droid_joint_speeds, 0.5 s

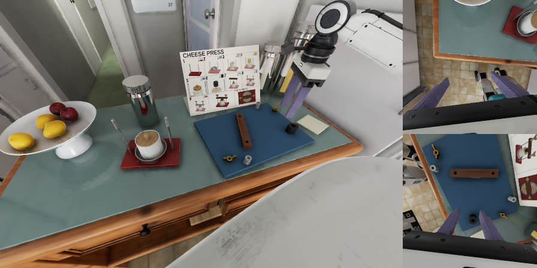R joints 105 92 -87 100 93 -107 -42, 345 -528 144, 0 0 -100, 77 -64 0, 58. L joints -22 125 45 118 -53 89 -132, 347 272 229, 0 0 -100, 0 -100 0, 128. Torso joints 385. Base. Head -31 46. Camera 139 -42 455, 59 -36 -72, -52 -86 0

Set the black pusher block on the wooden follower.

[-0.21, 0.21, -0.14, -0.22, -0.11, 0.34, -0.44, 0.55, 0.00, 0.00, 0.00, 0.00, 0.00, 0.00, 0.00, 0.00, 0.000, 0.000, 0.000, 0.000, 0.00, 0.00]
